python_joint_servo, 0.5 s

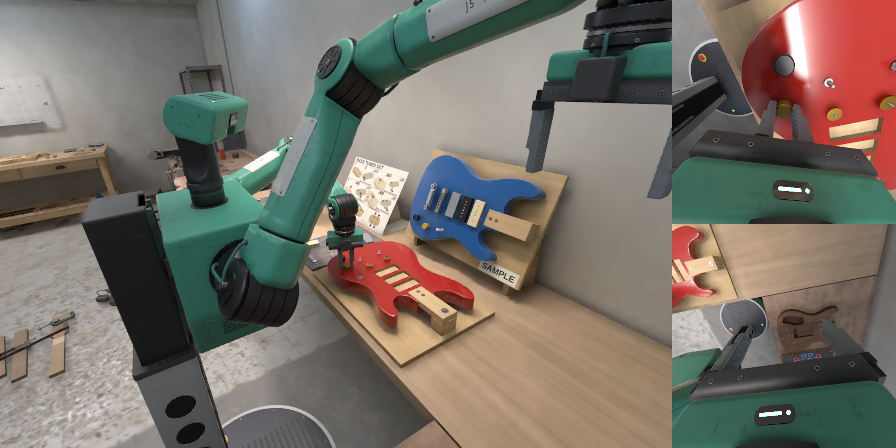R joints 146 -7 93 78 -145 -104 -77, 388 -568 543, 0 0 -100, 0 -100 0, 110. L joints 105 28 -110 123 -85 72 -23, 433 68 85, 0 0 -100, 91 -43 0, 22. Torso joints 626. Base. Camera -19 -737 655, 42 81 -41, 87 -49 -6
right.servo_j([2.554, -0.116, 1.620, 1.367, -2.529, -1.808, -1.349])
right.gripper.move(0.110)
left.servo_j([1.836, 0.488, -1.918, 2.146, -1.489, 1.263, -0.405])
left.gripper.move(0.022)
torso.move(0.626)
base.move(0.000, 0.000, 0.000)

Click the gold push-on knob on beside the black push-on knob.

right.servo_j([2.553, -0.116, 1.620, 1.370, -2.528, -1.806, -1.350])
left.servo_j([1.838, 0.487, -1.916, 2.145, -1.487, 1.266, -0.406])
left.gripper.move(0.033)
